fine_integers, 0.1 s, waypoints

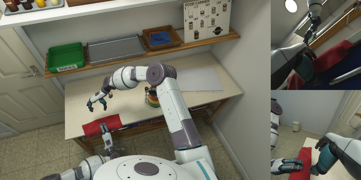R 684 172 980, -26 9 -96, 17 98 5, 77, tips 21 10 153, 30 107 155, 6 107 154. L 601 171 784, 91 16 -38, -37 -7 -93, 76, tips 21 -11 153, 30 -107 155, 6 -107 155. Base. Camera 46 22 2036, 57 -13 -81, -26 -97 -2
68406,17177,98043,-2305,-28560,-1069,7653,2137,975,15322,2991,10658,15465,589,10679,15447,60128,17057,78357,-15931,13254,-8969,7573,2133,-1088,15332,2984,-10657,15479,556,-10745,15460,0,0,0

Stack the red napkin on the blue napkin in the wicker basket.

68437,17191,98047,-2304,-28556,-1072,7653,2089,913,15333,2989,10675,15465,590,10696,15450,59971,16954,79334,-15946,13228,-9036,6704,2099,-1407,15330,2984,-10257,15479,556,-10245,15460,-20,42,-1
